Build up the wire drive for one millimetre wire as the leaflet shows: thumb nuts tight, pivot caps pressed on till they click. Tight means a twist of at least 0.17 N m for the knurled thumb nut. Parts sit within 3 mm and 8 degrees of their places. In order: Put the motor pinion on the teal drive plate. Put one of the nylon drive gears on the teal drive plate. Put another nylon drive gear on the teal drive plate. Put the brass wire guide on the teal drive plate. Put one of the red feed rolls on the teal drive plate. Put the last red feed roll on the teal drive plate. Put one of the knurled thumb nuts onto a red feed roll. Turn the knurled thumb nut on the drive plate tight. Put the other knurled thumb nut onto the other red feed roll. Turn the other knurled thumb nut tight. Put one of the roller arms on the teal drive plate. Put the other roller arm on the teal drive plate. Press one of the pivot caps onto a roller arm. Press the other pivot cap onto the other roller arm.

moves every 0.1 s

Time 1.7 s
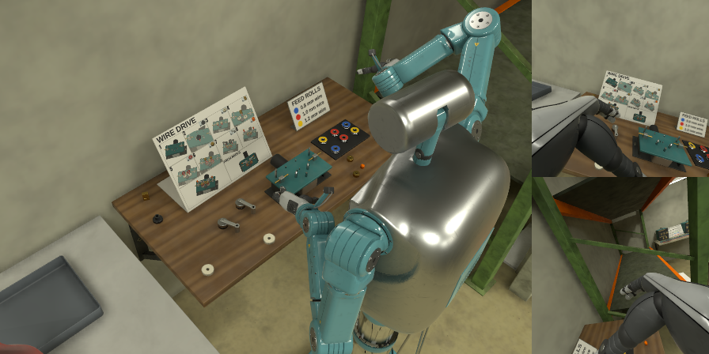C547 R584747601458552574588504547096t515488623i521606624m504606625e642691564 L521793504531559575593496464096t515512623i521394624m504394625e536798394

hold
B500501498
B501502491
B503505482
B505507473
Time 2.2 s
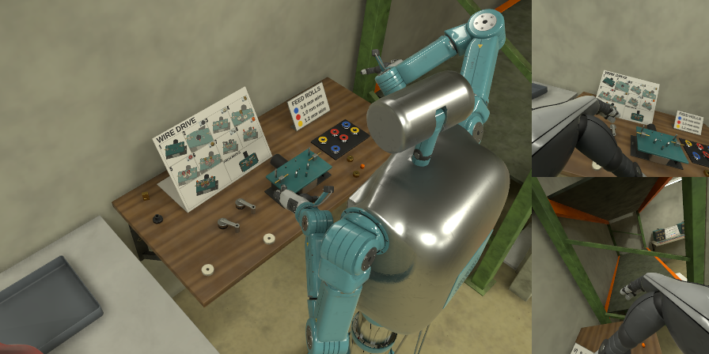C547 R588747600461552576590504543096t515488623i521606624m504606625e644691562 L522793506534559573592496461096t515512623i521394624m504394625e533798395

B506509464
B507511456
B508514449
B509515442
B510516436
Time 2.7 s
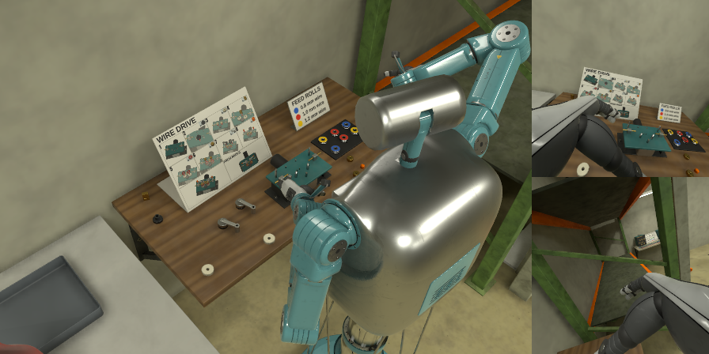C547 R609747595476552582597504526096t515488623i521606624m504606625e656691547 L526793514547559566583496444096t515512623i521394624m504394625e517798403

B512518431
B513519427
B513520423
B513520421
B513520420
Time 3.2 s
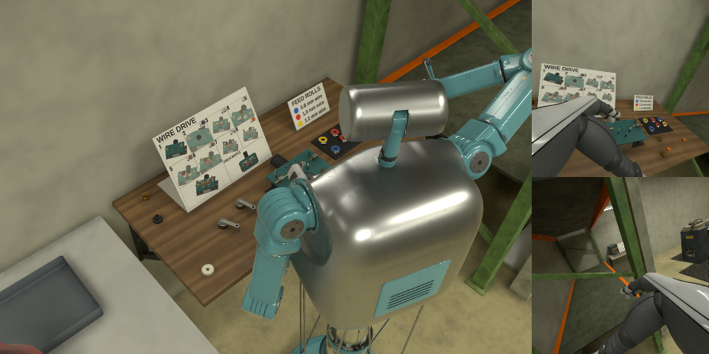C547 R634747581498552585600504500096t515488623i521606624m504606625e669691521 L534793525563559551566496425096t515512623i521394624m504394625e495798421

B514520419
B514520420
B513520422
B512519425
B512518428
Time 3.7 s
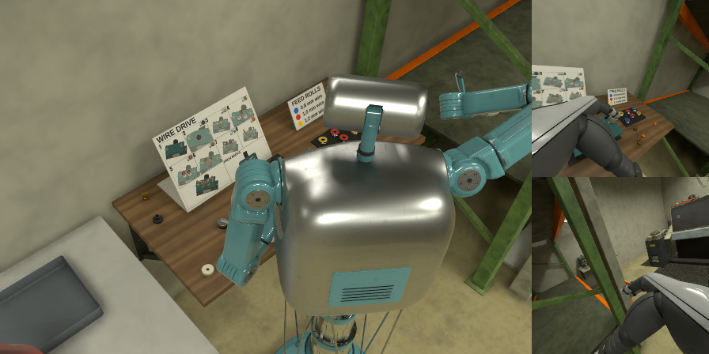C547 R661747555525552581595504468096t515488623i521606624m504606625e673691490 L547793535576559528538496408096t515512623i521394624m504394625e478798447

B511517433
B510516438
B509514445
B508513452
B506511460
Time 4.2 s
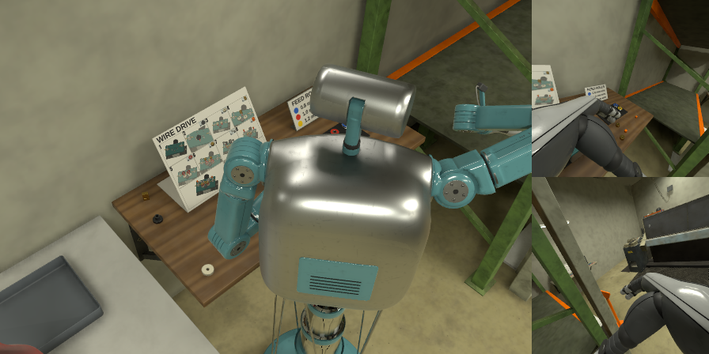C547 R672747536541552575586504450096t515488623i521606624m504606625e671691467 L556793538580559513519496402096t515512623i521394624m504394625e470798468

B505508468
B504506477
B502504485
hold
hold
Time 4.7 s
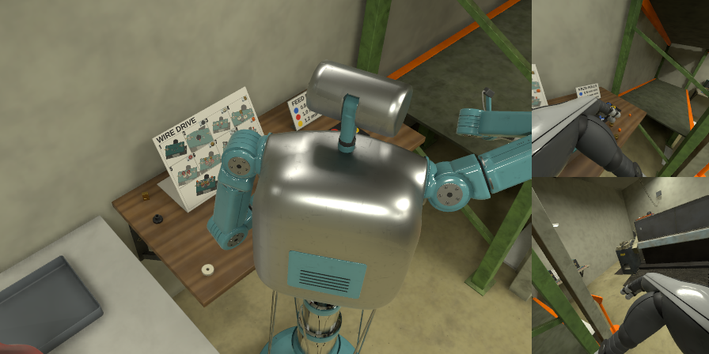C547 R675747528547552571582504443096t515488623i521606624m504606625e669691459 L560793539581559506511496401096t515512623i521394624m504394625e469798476

hold
hold
hold
hold
hold
R500501500
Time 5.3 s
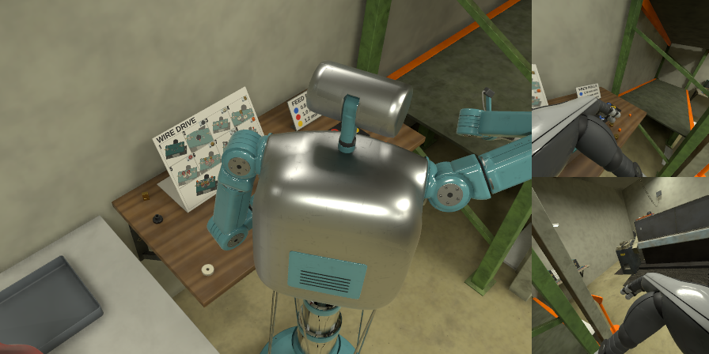C547 R675747528547552571582504443096t515488623i521606624m504606625e669691459 L560793539581559506511496401096t515512623i521394624m504394625e469798476

R500505500e498501502 L500505500e500505500
R500513501e496505503 L500514500e500513500
R500521500e496512504 L500522500e500520500
R500525500e497516504 L500525500e500522499
R500524500e498518503 L500523500e500522499
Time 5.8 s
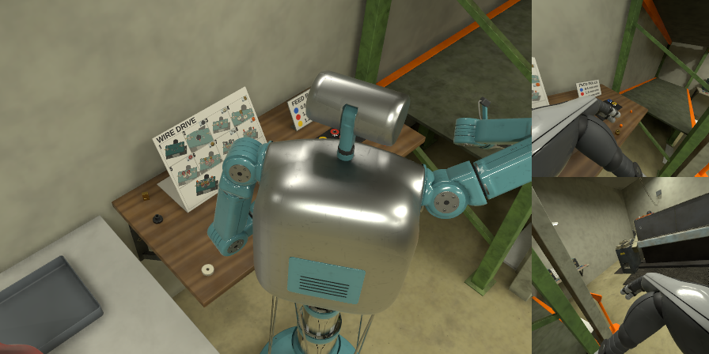C547 R675757528547552571582504443096t515488623i521606624m504606625e667695461 L560802539581559506511496401096t515512623i521394624m504394625e469805476

R500519500e499518500 L500519500e501522501
R500510499e499511498 L500510500e502515502
hold
hold
hold
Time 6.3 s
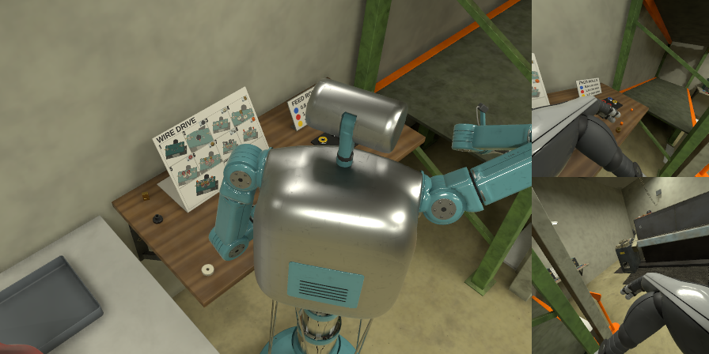C547 R675760528547552571582504443096t515488623i521606624m504606625e667700460 L560806539581559506511496401096t515512623i521394624m504394625e469811476

hold
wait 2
Li499500500m500508500
Li497500500m500530494
Li495500500m501553474
Li495500500m502552453
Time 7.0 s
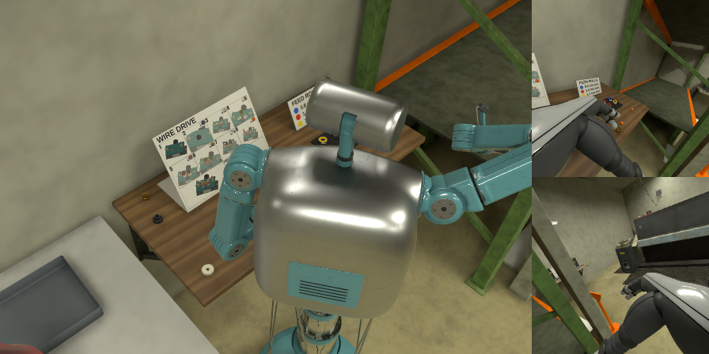C547 R675760528547552571582504443096t515488623i521606624m504606625e667700461 L560806539581559506511496401093t515512623i519394624m504413623e469811476

Lm502532456
Lm501511474
Lm501502491
hold
Lt500499500i500504501m500500499
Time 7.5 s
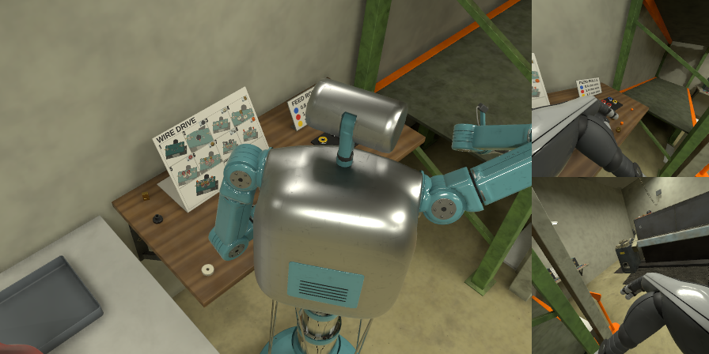C547 R675760528547552571582504443096t515488623i521606624m504606625e667700461 L560806539581559506511496401072t515512623i515395624m506456575e469811476

L491502502500499500500t500494502i500512502
L480505505500497500500t500488501i500517501
L466509508500494501500t500485501i500514501
L456511510500491501500t500488500i500511500
L451513512500489501500t500490500i500511500e465486480
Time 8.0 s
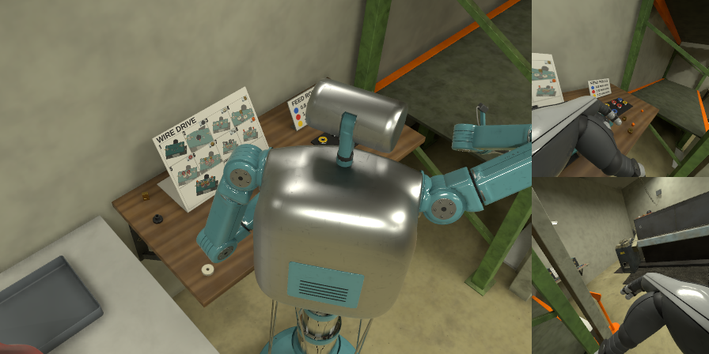C547 R675760528547552571582504443096t515488623i521606624m504606625e667700460 L547809542579560513519496402047t515497625i515413626m506456575e459808471

L450513512501487501500t500488500i500504500e468484479
L450513512501486502500i500504500e474484477
L449514512500486502500t500495500i500506500m500500499
L449514512500485502500t500502500i500501500
L450514512500485502500t500498500i500501500
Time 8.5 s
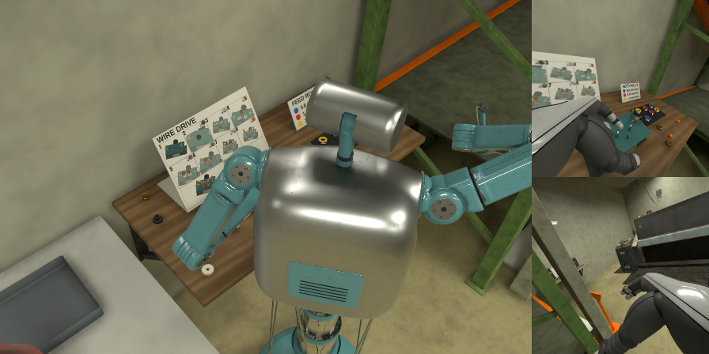C547 R675760528547552571582504443096t515488623i521606624m504606625e667700460 L520816549572561531542497409032t515487625i515423626m506456574e446799459

L450513512500484502500t501488498i501512498m500500499
L450513511500484502500t500501500i500501500e497490480
L449514509500484502500t499500500m500500501e499491480
L449515506500484502500i499493501m500500501e502492480
L449514501499484502500
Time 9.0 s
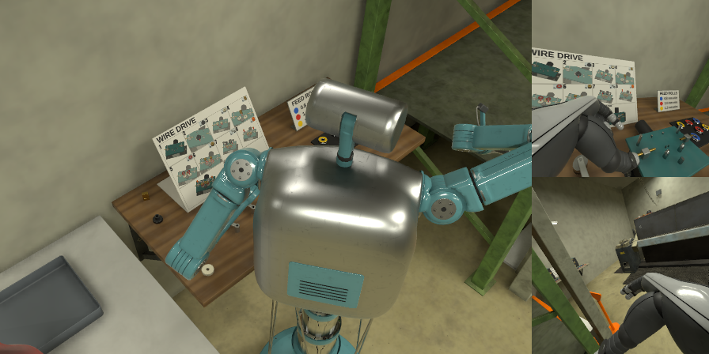C547 R675760528547552571582504443096t515488623i521606624m504606625e667700460 L493823554559563550565498424030t515485625i515423626m506456574e444794448

L449514496499484502500
L449514491499485502500
L450515487499486502500e508488475
L451514482500487502500e508486475
L453514478500488502500e511486474
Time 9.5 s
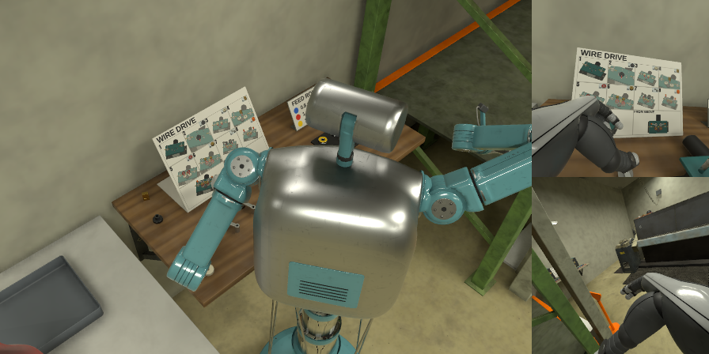C547 R675760528547552571582504443096t515488623i521606624m504606625e667700460 L469830550545566561581499441030t515484625i515422626m506456574e447787436

L454514476499490501500
L454514475499492501500
L453514475
L453514475500498500500
L453513476
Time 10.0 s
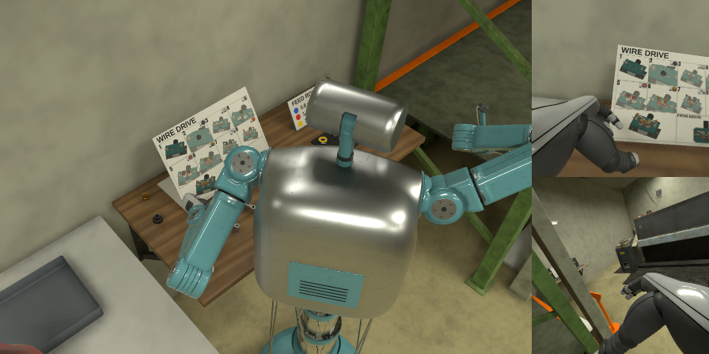C547 R675760528547552571582504443096t515488623i521606624m504606625e667700460 L441838535535567565588500453030t515484625i515422626m506456574e449778426

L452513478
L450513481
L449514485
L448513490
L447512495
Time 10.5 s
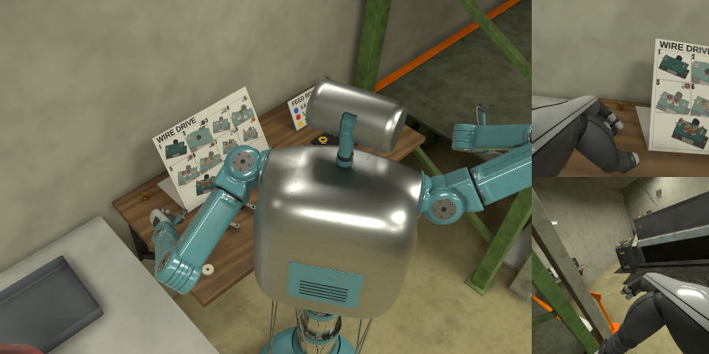C547 R675760528547552571582504443096t515488623i521606624m504606625e667700460 L416845526536567565588499453030t515484625i515422626m506456574e442774427

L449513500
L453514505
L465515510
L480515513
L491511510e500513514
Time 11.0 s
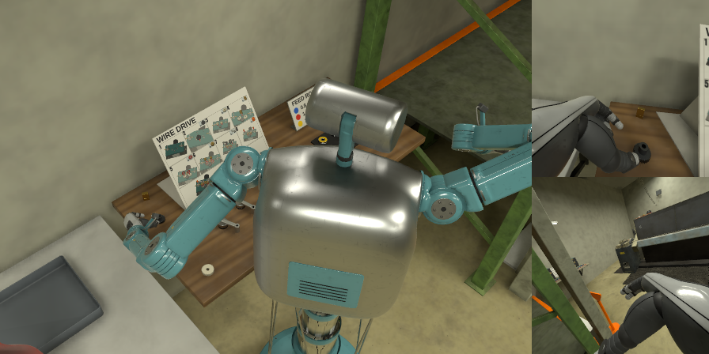C547 R675760528547552571582504443096t515488623i521606624m504606625e667700460 L395852528536566566588499453030t515484625i515422626m506456574e432777440

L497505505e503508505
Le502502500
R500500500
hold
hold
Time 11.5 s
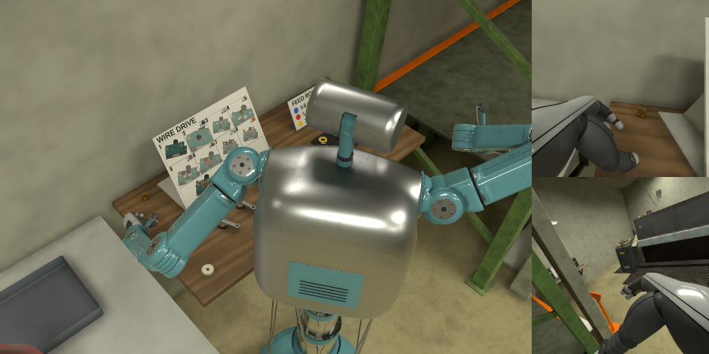C547 R675760528547552571582504443096t515488623i521606624m504606625e667700461 L394854529535567566588500453030t515484625i515422626m506456574e433779441

L507496498
L516492497
L526492495
L533495495
L535499497500500501500
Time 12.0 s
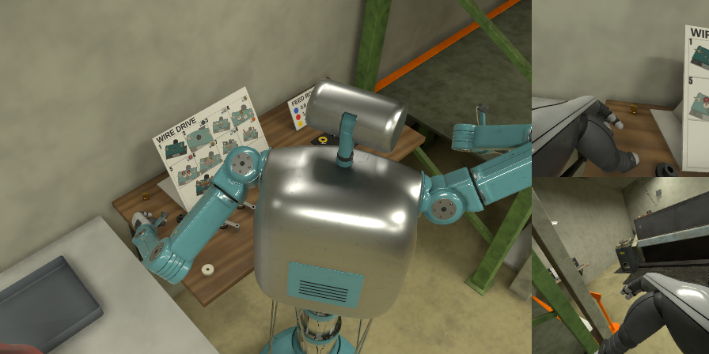C547 R675760528547552571582504443096t515488623i521606624m504606625e667700461 L404851528535567565588500453030t515484625i515422626m506456574e437777435

L532503501
L524507505
L515508507
L507506506
hold
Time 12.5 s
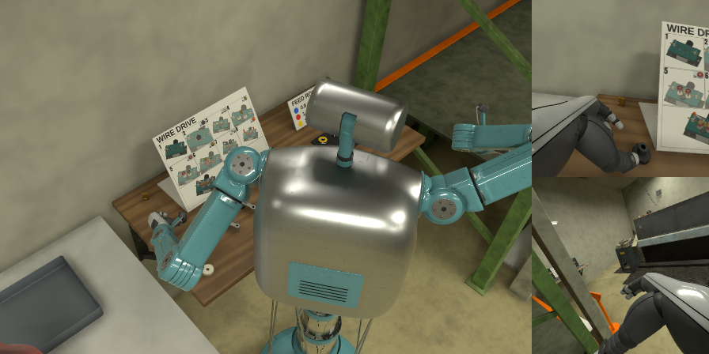C547 R675760528547552571582504443096t515488623i521606624m504606625e667700461 L415853530534567566588501453030t515484625i515422626m506456574e443782433

hold
hold
L506504504500494499500
L512509509500488499500
L514511512501485500500
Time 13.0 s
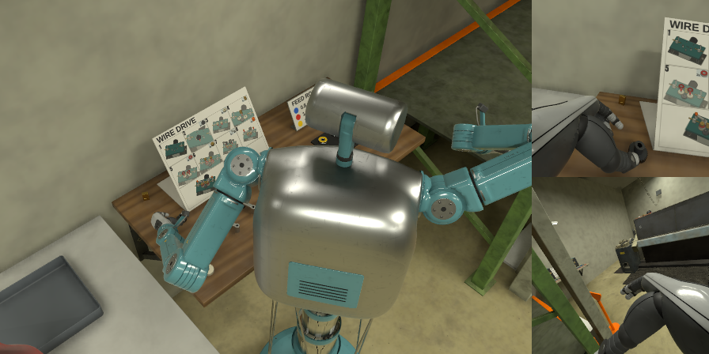C547 R675760528547552571582504443096t515488623i521606624m504606625e667700461 L417855532529567568592500461030t515484625i515422626m506456574e447786433

L513512512501484500500
L511512511500487500500
L509511510500491500500
L504507506
hold
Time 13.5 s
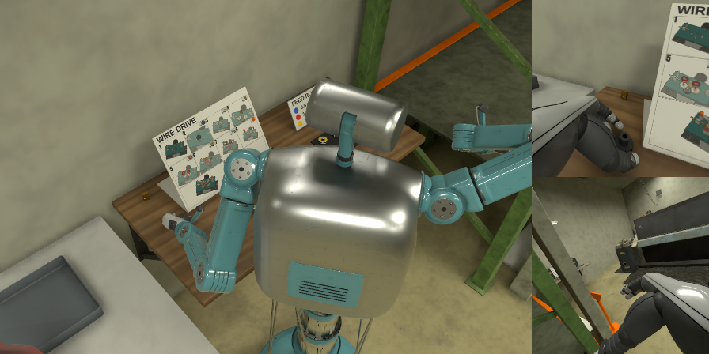C547 R675760528547552571582504443096t515488623i521606624m504606625e667700461 L421861538516566573598500479030t515484625i515422626m506456574e463798438

L500500500
hold
hold
L500501500
L500503500
L500504500
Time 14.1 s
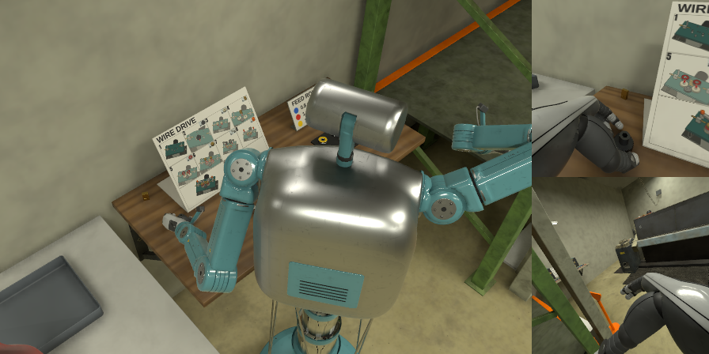C547 R675760528547552571582504443096t515488623i521606624m504606625e667700461 L421862538516566573598500479030t515484625i515422626m506456574e464798439

L500504500
L500504500499500500500
L500504500
L500505500
L500500500
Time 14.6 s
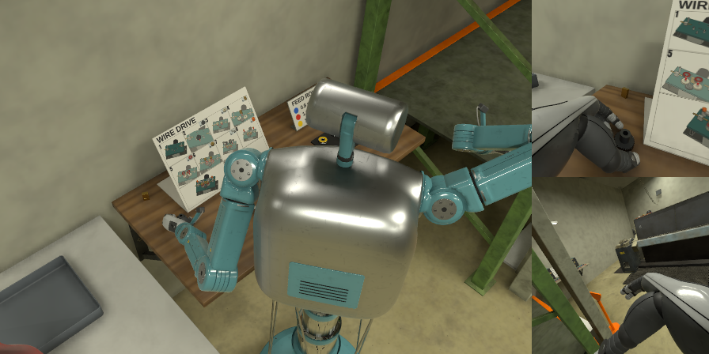C547 R675760528547552571582504443096t515488623i521606624m504606625e667700461 L421863538516567573598500479030t516485625i516422626m506456574e464798439

hold
Li500500499
hold
hold
hold
L500496500t500495500i500504501
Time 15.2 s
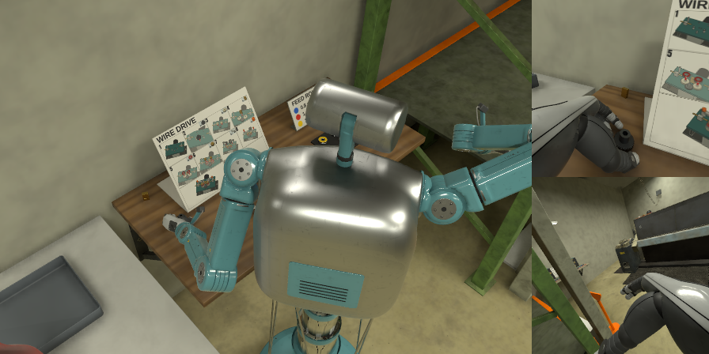C547 R675760528547552571582504443096t515488623i521606624m504606625e667700461 L421862538516567573598500479030t515484624i515422625m506456574e464798439

L500492499
Li500504500
Lt500496499i500504499
Lt501490498i501510498m500500498
Lt500498500i500502500m499500500
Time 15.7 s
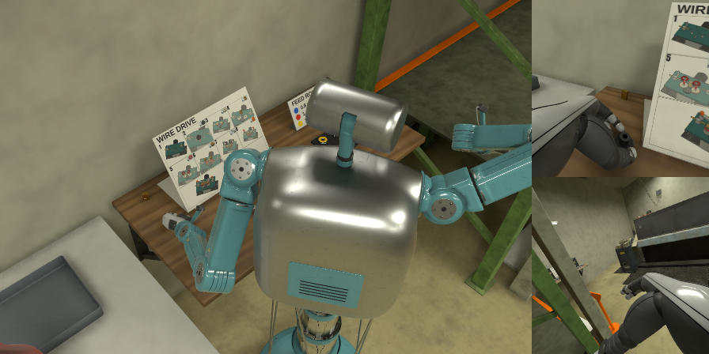C547 R675760528547552571582504443096t515488623i521606624m504606625e667700461 L421860537516567573598500479016t516475623i516431624m506456573e463797438

Lt500494499i500506499m500500498
Lt499500501i499500501m500500501
L499500500t499498501i499502501
Lt499498501i499502501
L499499501t500496500i500504500
Lt500495500i500506500
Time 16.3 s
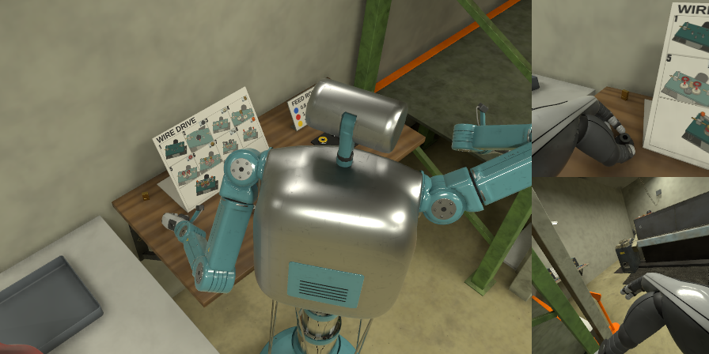C547 R675760528547552571582504443096t515488623i521606624m504606625e667700461 L421860538516567573598500479011t515471624i515434626m506457574e463797438

L500500500t500495500i500506500
Lt500496500i500505500
Lt500498500i500502500
Lt500497499i501505499
Lt500493497i501509497m500500498
Lt501490497i502512496m500500497
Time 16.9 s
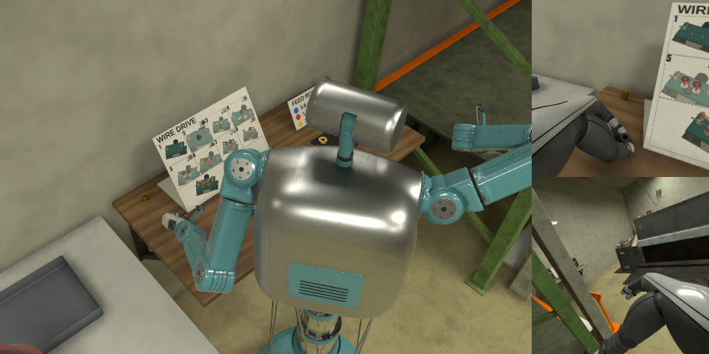C547 R675760528547552571582504443096t515488623i521606624m504606625e667700461 L421860537516567573598500479006t515469624i515438626m506456574e463797438

L500498500m500500497
L500488500m500500497
L502476501m500500497
L515471504500499500500m500500497
L530472508500498500500
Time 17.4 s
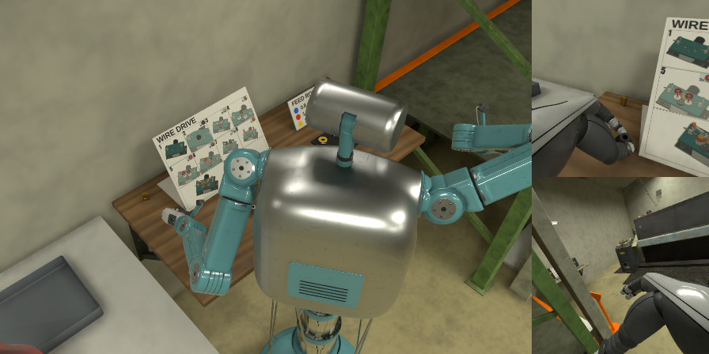C547 R675760528547552571582504443096t515488623i521606624m504606625e667700461 L423852538515567573598500480006t516469624i515438626m506456569e461794435

L543479511500498500500m500500497e526506496
L549486513500498500500e529509501
L551490514501497500500e523509504
L551490515501497500500m500500497e514508507
L551488515500497500500e507508510
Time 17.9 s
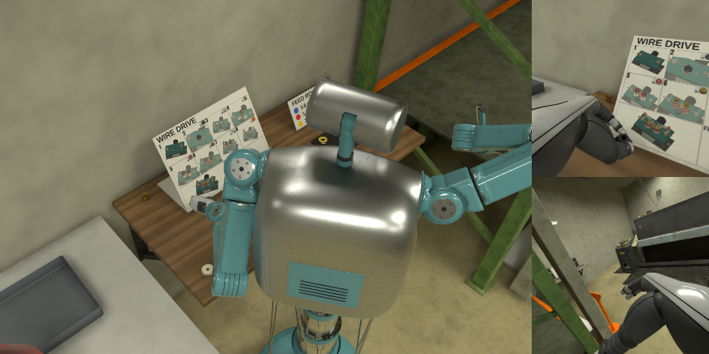C547 R675760528547552571582504443096t515488623i521606624m504606625e667700461 L445845544512567573599500484004t516468624i516440625m506456566e473798435

L550487515500497500500t501490497e503510514
L549485516500497499500m500499498e500512519
L549484517500498499500e499514525
L549483517500498500500e499515530
L548484516500497500500e501516536
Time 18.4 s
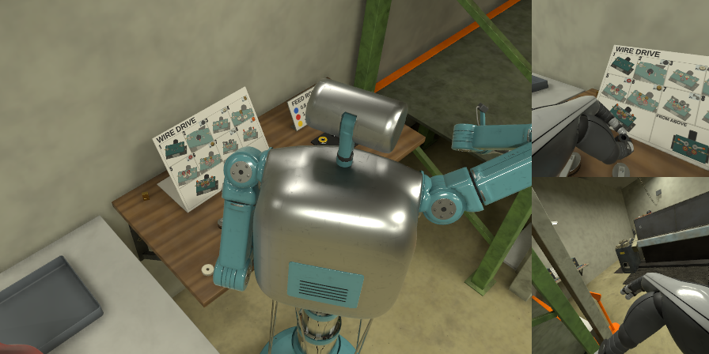C547 R675760528547552571582504443096t515488623i521606624m504606625e667700461 L473837554507567574600500490004t515467624i516440625m506455563e474805447

L548485516500497500500e505516541
L549486517500497500500e509515546
L550489517500497499500e513513550
L550491517500497500500e522509546
L550494517499497500500e536505537
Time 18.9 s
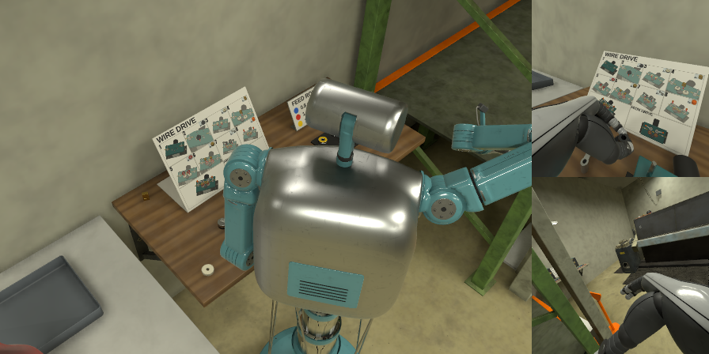C547 R675760528547552571582504443096t515488623i521606624m504606625e667700461 L498830563502566575600500497004t515467624i516440625m506455562e480812470

L551497517499497499500e539501535
L552499517500498499500e532498542
L551501518500498500500e525494547
L547505517e523491547
L541509514499499499500e521488541
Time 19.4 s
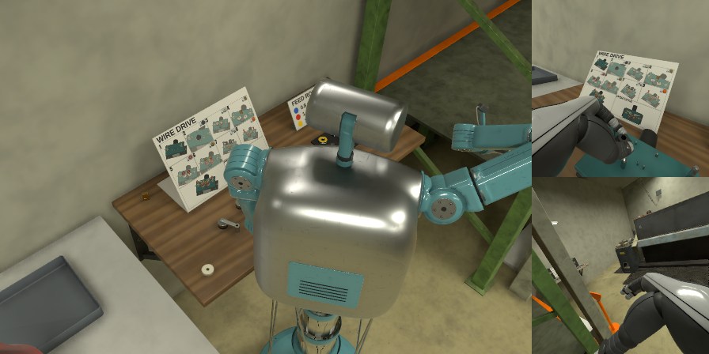C547 R675760528547552571582504443096t515488623i521606624m504606625e667700461 L524830573499567575600501502004t515467624i516440625m506455562e496810492

L529514509499499499500e515490530
L517516506e509493519
L507512503e503497509
hold
hold
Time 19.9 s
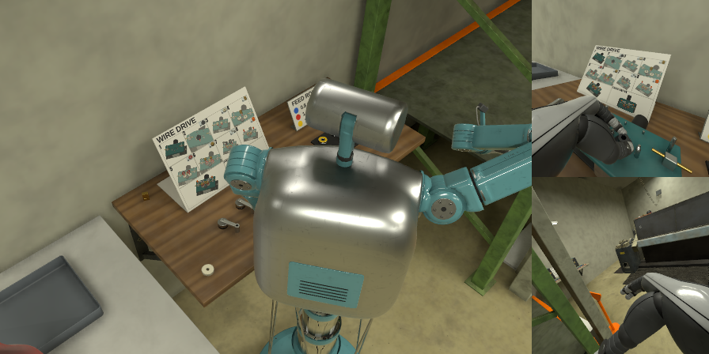C547 R675760528547552571582504443096t515488623i521606624m504606625e667700461 L533836576498567574600500503004t515467624i516440625m506455562e500807502

hold
L500500499500501500500
L500500498500503500500e493501501
L500500497500505500500e490502502
L500501497500505500500
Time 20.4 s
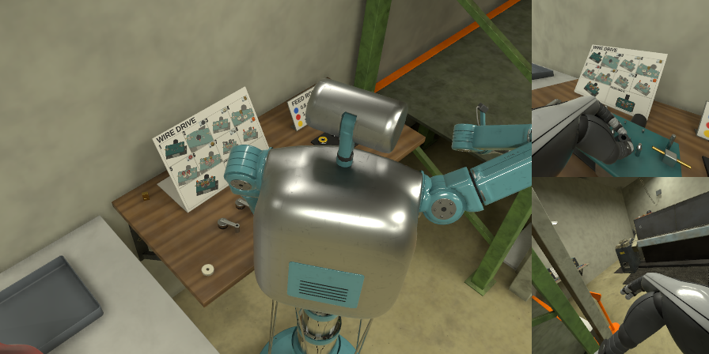C547 R675760528547552571582504443096t515488623i521606624m504606625e667700461 L533836575502567574600500498004t515467624i516440625m506455562e498807502

L500502497500504500500
L500504498
L500505500
L500505501
L500505500t502490497
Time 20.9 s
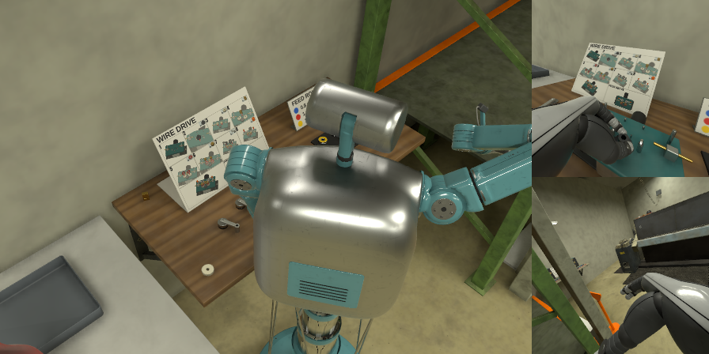C547 R675760528547552571582504443096t515488623i521606624m504606625e667700460 L533838575504567574600500495004t515467624i516440625m506455562e496808501

L500506500
L501506500
L501505500
L500505500
L500505500e499499504
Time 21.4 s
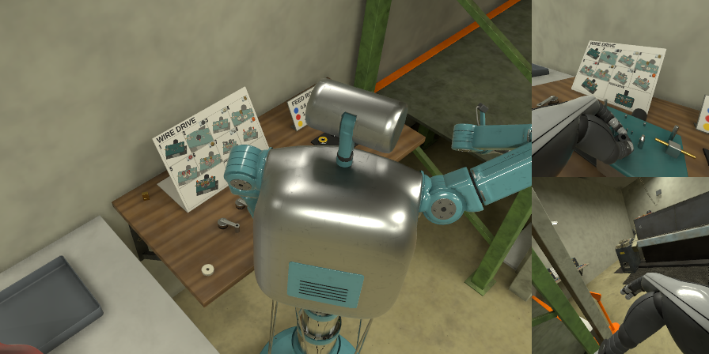C547 R675760528547552571582504443096t515488623i521606624m504606625e667700460 L533841575504567574600500495004t515467624i516440625m506455562e497808500

L500506500e498498505
L500506500e499499503
hold
L500502499
L500500500
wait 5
Lt501495499i500505499
Lt500499500i500501500
Lt500501500i500499500
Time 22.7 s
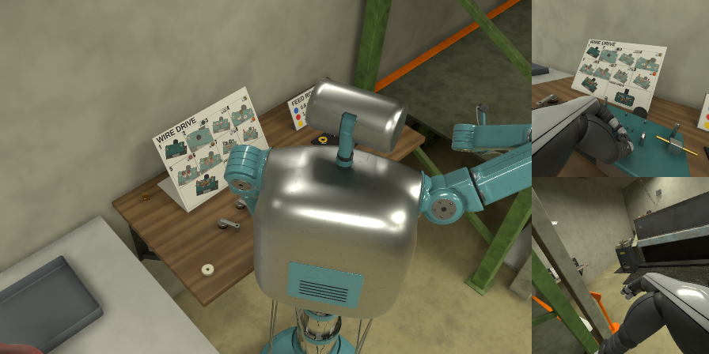C547 R675760528547552571582504443096t515488623i521606624m504606625e667700461 L533843575504567574600500495006t515468624i516439625m506455562e496807502

Lt500502500i500498500
Lt500502500i500498500
Lt500503500i500497500
Lt500505500i500493500m500501504
Li499492500
Li499495500m500501509
Lt500502500m500501507
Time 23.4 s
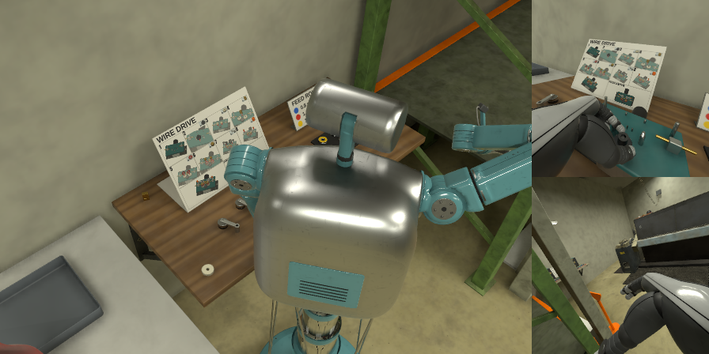C547 R675760528547552571582504443096t515488623i521606624m504606625e667700461 L533843575504567574600500495014t515474624i516433625m506457569e496807502

Lm500502504
L499500500i499497500m500500502
Lm500500502
hold
Li499496501
L499499500m500499501
L499491500
L499482500
